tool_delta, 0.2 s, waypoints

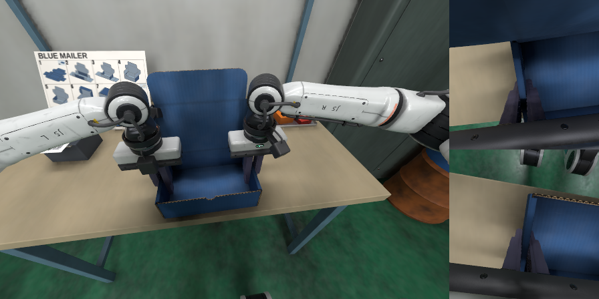R 75 390 287, 0 100 0, -99 0 -14, 10. L -162 391 250, 0 100 0, 99 0 14, 9. Base. Head -7 44. Camera 415, 0 69 72, 100 0 0

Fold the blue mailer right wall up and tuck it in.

R501500503499501500490 L500500502499500500491 B499500500
